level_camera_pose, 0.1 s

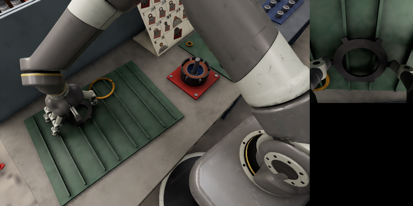R -312 629 332, -9 99 12, -81 0 -59, 113, tips 0 -71 176, 30 106 171, 0 66 179, -30 106 171. Base. Camera 670, -2 86 50, 100 2 0
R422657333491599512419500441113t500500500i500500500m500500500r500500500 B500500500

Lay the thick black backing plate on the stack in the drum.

R422656333491599512419500441099t500519501i500497501m500471499r500492504
